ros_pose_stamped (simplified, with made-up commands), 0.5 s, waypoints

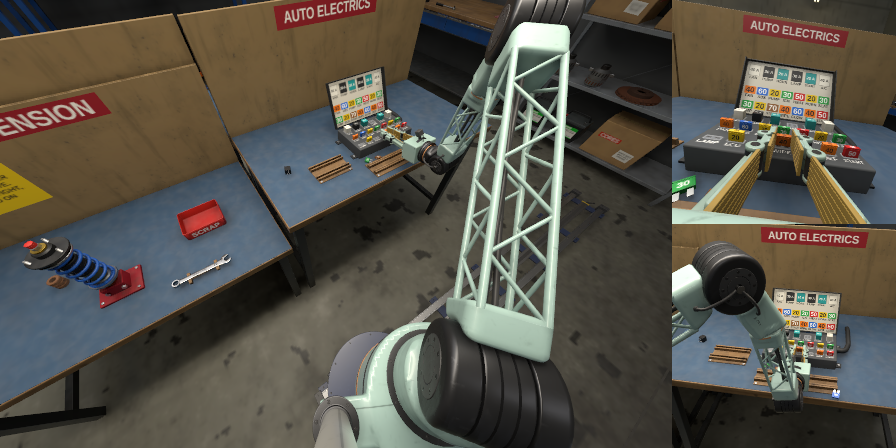R 1025 -142 934, 88 46 -16, 46 -89 1, 28. Base. Camera 50 204 1585, 57 -5 -82, -9 -100 0
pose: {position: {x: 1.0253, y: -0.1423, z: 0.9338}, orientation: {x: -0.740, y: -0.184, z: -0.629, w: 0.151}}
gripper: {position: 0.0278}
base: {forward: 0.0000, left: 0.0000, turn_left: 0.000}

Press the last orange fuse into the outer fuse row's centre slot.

pose: {position: {x: 1.0258, y: -0.1423, z: 0.9262}, orientation: {x: -0.745, y: -0.188, z: -0.622, w: 0.152}}
gripper: {position: 0.0182}
base: {forward: 0.0000, left: -0.0001, turn_left: 0.000}
